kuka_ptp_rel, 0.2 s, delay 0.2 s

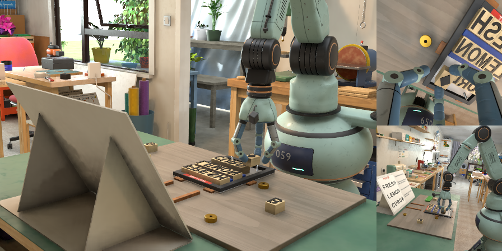R joints -11 18 130 -3 25 104, 345 71 73, 0 0 -100, -1 -100 0, 40, tips 0 -28 146, 25 14 147, -24 14 147. Torso joints 290. Base. Camera 1264 735 412, -69 -68 -23, -70 71 2

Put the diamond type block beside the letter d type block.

PTP_REL {A1 0.04, A2 1.42, A3 0.21, A4 -0.24, A5 -1.64, A6 -0.54}
GRIP(24.9)
